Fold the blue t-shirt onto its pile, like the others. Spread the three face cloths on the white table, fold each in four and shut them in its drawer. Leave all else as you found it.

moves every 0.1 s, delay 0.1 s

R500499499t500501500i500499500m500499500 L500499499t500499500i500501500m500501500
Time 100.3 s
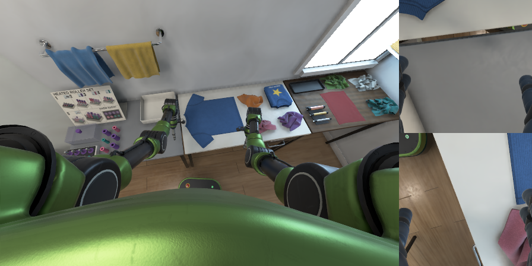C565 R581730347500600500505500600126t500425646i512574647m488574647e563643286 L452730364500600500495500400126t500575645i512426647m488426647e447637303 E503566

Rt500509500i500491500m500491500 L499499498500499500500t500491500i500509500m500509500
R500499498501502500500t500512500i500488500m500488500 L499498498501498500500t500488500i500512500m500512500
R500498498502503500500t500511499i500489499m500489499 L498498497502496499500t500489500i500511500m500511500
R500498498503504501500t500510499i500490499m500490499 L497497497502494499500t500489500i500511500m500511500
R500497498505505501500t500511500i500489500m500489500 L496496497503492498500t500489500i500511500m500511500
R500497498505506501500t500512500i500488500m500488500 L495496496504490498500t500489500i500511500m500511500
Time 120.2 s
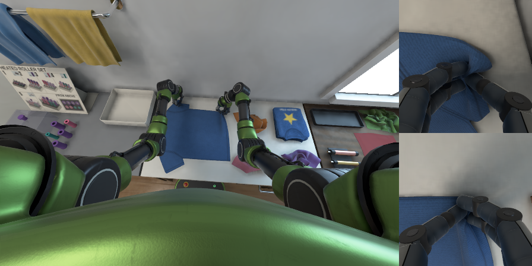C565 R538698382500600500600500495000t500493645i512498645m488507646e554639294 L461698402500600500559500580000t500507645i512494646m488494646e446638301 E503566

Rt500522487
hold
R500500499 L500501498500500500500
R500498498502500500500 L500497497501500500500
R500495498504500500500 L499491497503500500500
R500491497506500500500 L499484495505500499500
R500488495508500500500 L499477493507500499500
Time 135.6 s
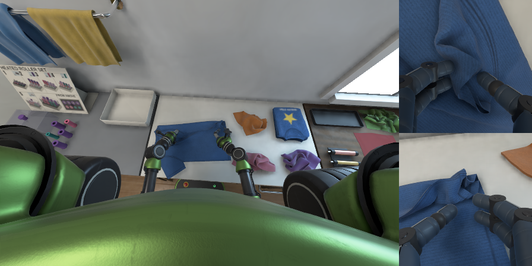C565 R535695345505551586600500494018t500482645i512517646m488517647e556645212 L457695333503590543559464572027t500522645i512479646m488477647e442642211 E503566

R500497493495500500500 L499500482488500501500
R500497495496500500500 L499500485491500500500m500501500
L499500490494500500500
R500499498 Lm500502500
hold
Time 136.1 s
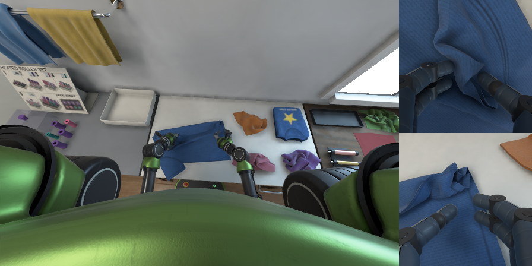C565 R535694341504557582600500494018t500482645i512517646m488517647e556644211 L456696325502596527559477577027t500522645i512479646m488477647e442642211 E503566

Lm500502499
hold
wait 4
R501498501498501501500t500496500i500504500m500504500 Lt500504500i500496500m500496500
R501496501497502502500 Lt500512500i500488500m500488500
R502492503495504504500 Lt500511500i500489500
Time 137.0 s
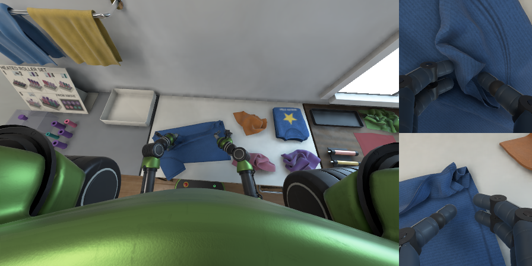C565 R536693342505558581600501494022t500480645i512518646m488519647e556644211 L456696325502597526559478578030t500524645i512477646m488478646e442642211 E503566

R503490503494505505500
R505487504492506507500 Lm500495500
R507486505490507508500 Lm500496500
R508485506489509509500 L500496500
R508485507488509509500 L500491500
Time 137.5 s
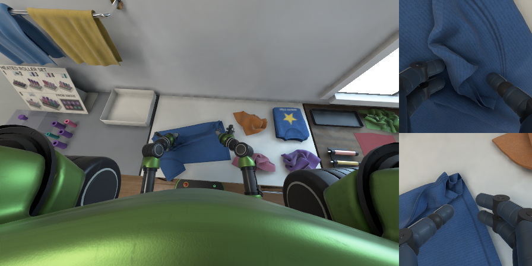C565 R538688343505568573598509484026t500478645i512520646m488521647e555645213 L456696325502597526559478578049t500534645i512467647m488467646e442642211 E503566

R508485507488509509500 L501484500
R508486507488509509500 L501479501m500501500
R508487507488510509500 L500476501499500500500
R509488507488511508500 L499475502
R509488508488511507500 L496477503498500500500
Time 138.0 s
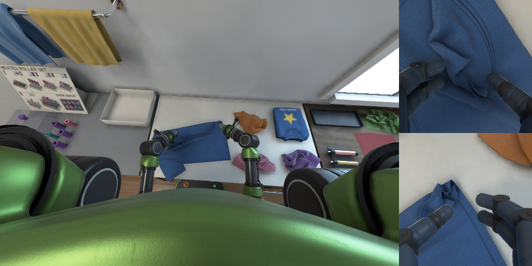C565 R541683346504581558593519467026t500478645i512521646m488521647e553648221 L456687325502597526559478578050t500534645i512467647m488467646e442642211 E503566

R509489507487511506500 L492478504498500500500
R510490508487512506500 L487479505498500500500
R510490508488512506500 L483481505498500500500
R511491508488512506500 L478482506497500500500
R511491507488512505500 L474483507
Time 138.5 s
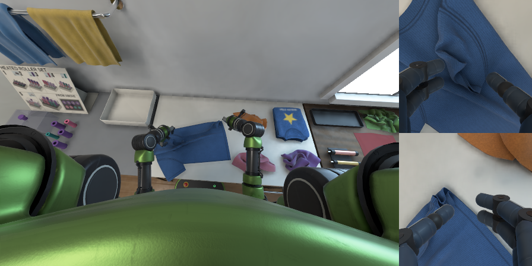C565 R546678349504591541583520447026t500478645i512521646m488521647e553651232 L451678327502597523559481578049t500534645i512467647m488467646e445644216 E503566

R511492508488512505500 L470485508497500501500
R510493508488511505500 L467487508497500501500
R509494507490510504500 L466490509
R508495505491508503500 L467492508498500500500
R506496503494506503500 L473495506498500500500
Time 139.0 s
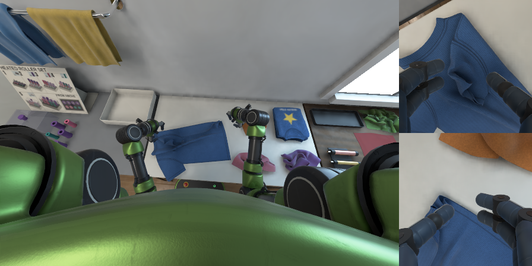C565 R550675352502597523571514431026t500478645i512521646m488521647e553652245 L437672331501598519559484579049t500534645i512467647m488467646e451648228 E503566

R505497502496504502500 L480497504
R503499500498503501500 L489498501
hold
hold
hold
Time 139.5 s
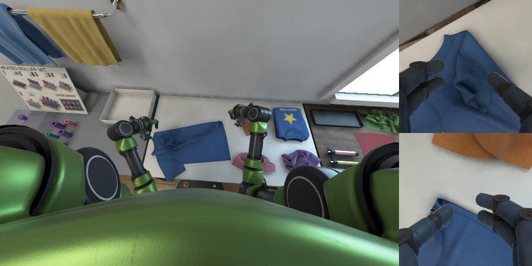C565 R552675353501598518566512426026t500478645i512521646m488521647e554652250 L430671332501598517559485579049t500534645i512467647m488467646e451650235 E503566

hold
R498499501499500500500t500499500i500502500m500501500 L502500499499502500500t500495500i500505500m500505500
R495499502499501500500 L503500499499504501500
R491500504498503501500 L506500498499508501500t500495500i500505500m500505500
R488501505497504501500 L508500497498511501500t500495500i500505500m500505500
R486501506496506501500 L511501496497514501500t500496499i500503499m500502499
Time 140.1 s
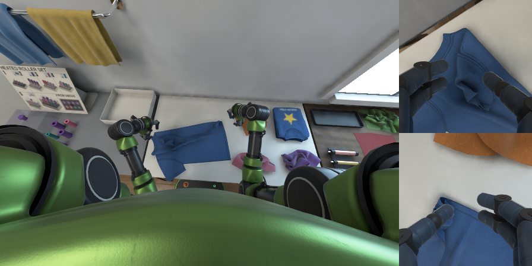C565 R550675354501599516565511425028t500477645i512522646m488522647e554652251 L432671332502599516565487575039t500529646i512472647m488472646e451650236 E503566

R484502507496506501500 L512502496497516501500t500489497i500508498m500508498
R483503508496507501500 L513504495497517501500t500497500i500502500m500502500
R484504507496507501500 L514505495496517502500t500494498i500505499m500505499
R484505507496507501500 L515505495496517502500t500505501i500497501m500498501
R485506506496507501500 L516506496496518502500m500498501
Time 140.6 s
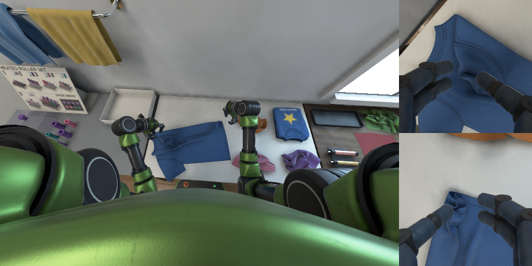C565 R543676358501600509556507418028t500477645i512522646m488522647e554651256 L438673330502599510582493557025t500521644i512478645m488478645e449651238 E503566

R485507506496507501500 L516508496496518501500t500505502i500497501
R486507506496507501500 L517509496496518501500
R486508506496507501500 L517510497497517501500
R487509505496506501500 L517511497497517501500
R488510505498505500500 L517512496496517501500
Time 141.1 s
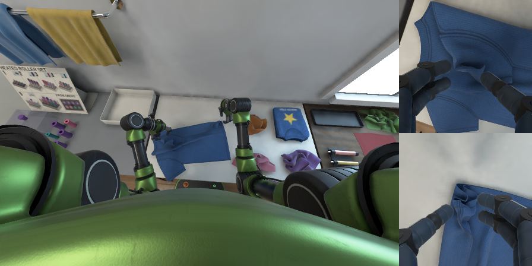C565 R536680360500600502547501412028t500477645i512522646m488522647e552651261 L445677329501600504595497532033t500526646i512475646m488476646e446651241 E503566

R488513504499504500500 L517514496496517501500
R490514503500504500500 L516519497498516501500
R492514502 L514523497499514501500
R494512501500502500500 L511522498500511500500
R496509501500502500500 L508518498500508500500
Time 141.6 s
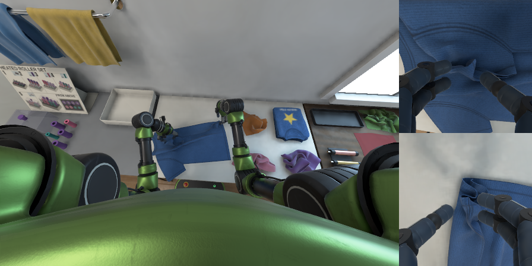C565 R531686362500600500542500409028t500477645i512522646m488522647e551650263 L452686328500600500600500508033t500526646i512475646m488476646e445651243 E503566

L505510498
R499501500
hold
hold
R500502499 L500502500
R500505499 L500505500
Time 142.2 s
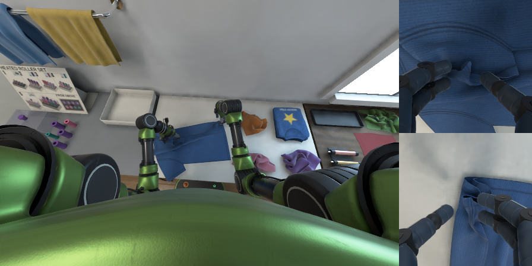C565 R530688363500600500540500408028t500477645i512522646m488522647e551650263 L454689327500600500600500503033t500526646i512475646m488476646e444651243 E503566

R500508499 L501508500
R500510499 L501510499
R500511499 L501511499
R500511499 L501511499
R499509499 L501510500
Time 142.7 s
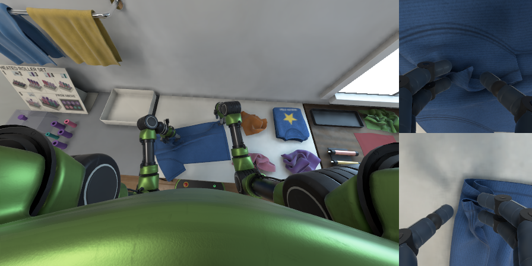C565 R530692363500600500540500408028t500477645i512522646m488522647e551651263 L454693327500600500600500503033t500526646i512475646m488476646e444651242 E503566

R499508499 L501508499
hold
hold
hold
hold
Rt500505500i500496500m500495500 Lt500494500i500504500m500505500
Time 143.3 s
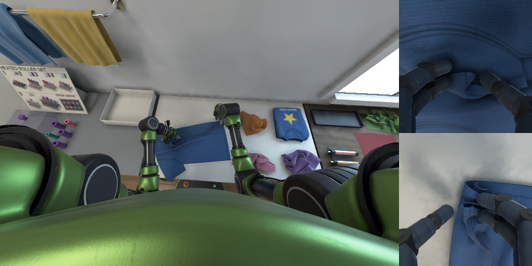C565 R530695363500600500540500408028t500477645i512522646m488522647e551651262 L455696327500600500600500503033t500526646i512475646m488476646e444651242 E503566

hold
Rt500505500i500496500m500495500 Lt500494500i500505500
Rt500505500i500496500m500495500 Lt500494500i500505500m500505500
Rt500505500i500496500m500495500 Lt500494500m500505500
Rt500505500i500496500m500495500 Lt500494500i500505500m500505500
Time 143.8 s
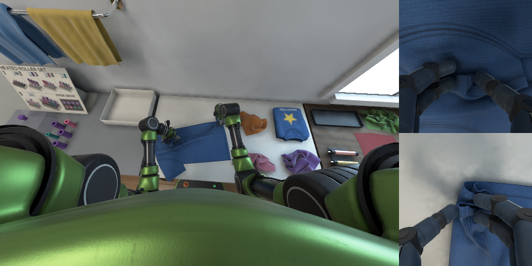C565 R530695363500600500540500408016t500484645i512517646m488516647e551651262 L455696327500600500600500503019t500518646i512481646m488482647e444651242 E503566

Rt500505500i500496500m500495500 Lt500494500i500505500m500505500
Rt500505500i500496500m500495500 Lt500494500m500505500
Rt500505500i500496500m500494500 Lt500494500i500505500m500505500
Rt500505500i500496500m500494500 Lt500494500i500505500m500505500
Rt500505500i500495500m500494499 Lt500494500i500505500m500505500
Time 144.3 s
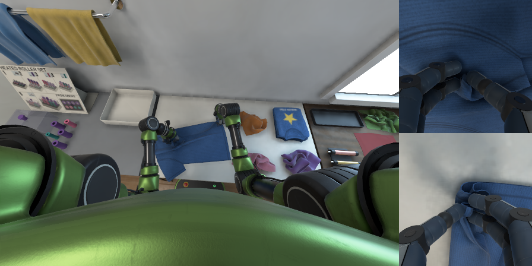C565 R530695363500600500540500408002t500491646i512512646m488509647e551651262 L455696327500600500600500503004t500509646i512488647m488488647e444651242 E503566

Rt500505500i500495500m500494499 Lt500494500i500505500m500506500
Rt500506499i500495500m500493499 Lt500494499i500505500m500506499
Rt500504499i500495500 Li500505500m500508499
Rt500502499i500494500m500497499 Lt500497499i500505500m500504499
Ri500493499 L500500500i500506500
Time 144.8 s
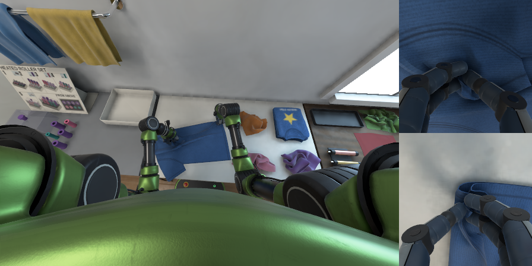C565 R530695363500600500540500408000t500492647i512507647m488506648e551651262 L455696327500600500600500503000t500505647i512494647m488490648e444651242 E503566

Rt500507497i500496498m500494497 Lt500494497i500503498m500507497
Rt500516492i500490494m500486494 Lt500484492i500510495m500515494
Rt500525486i500483491m500479490 Lt500475486i500516491m500522490
Rt500528483i500480489m500476487 Lt500472483i500518490m500525488
hold
Rt500526484 Lt500474483
